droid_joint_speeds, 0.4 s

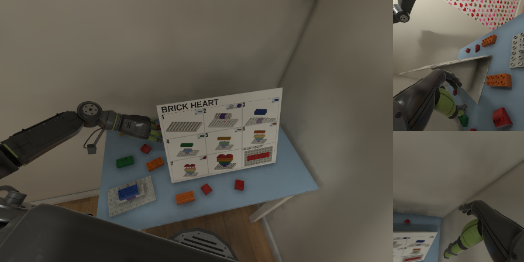R joints 109 17 -59 65 -117 104 -141, 585 -109 550, 0 0 -100, 100 0 0, 96, tips 15 -12 123, 21 106 124, 4 106 125, -13 107 122, -28 104 102. L joints 10 65 -27 99 120 -52 -110, 421 272 103, 45 -28 -85, 12 96 -25, 45, tips 15 -17 124, 23 -77 126, 6 -76 125, -10 -40 66, -21 -39 59. Torso joints 472. Base. Camera 94 21 652, 58 15 -80, 25 -97 0

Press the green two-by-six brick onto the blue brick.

[0.00, 0.00, 0.00, 0.00, 0.00, 0.00, 0.00, 0.00, 0.000, 0.000, 0.000, 0.000, 0.000, 0.000, 0.000, 0.000, 0.000, 0.000, 0.000, 0.000, 0.000, 0.000, 0.000, 0.28, -0.58, -0.21, -0.35, -0.47, 0.93, 0.18, 0.54, 0.000, 0.000, 0.000, 0.000, 0.000, 0.000, 0.000, 0.000, 0.000, 0.000, 0.000, 0.000, 0.000, 0.000, 0.000, 0.000, 0.000, 0.000, 0.000]
